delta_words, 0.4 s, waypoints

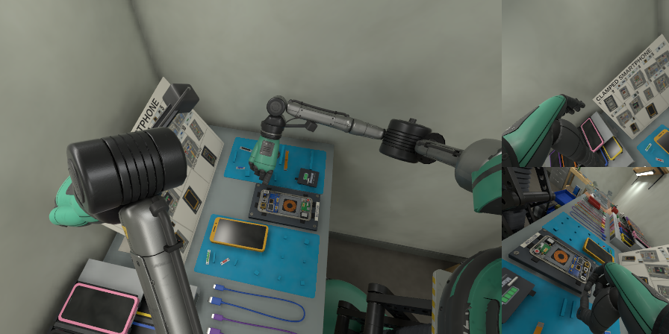R 47 727 443, 0 100 0, -32 0 -95, 3, tips 17 34 106, 18 59 108, 7 44 67, -10 40 59, -21 40 54. L -181 363 161, 0 100 0, 94 0 -35, 96, tips 15 12 123, 21 -106 124, 4 -106 125, -13 -107 122, -28 -104 102. Base. Camera 1617, -1 84 55, 100 1 0

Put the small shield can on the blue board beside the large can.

R right 6 down 11 near 67 ccw 7 close 2t500503498i500497498m500500499r500501499l500501499 L right 0 tipaway 0 B501500500
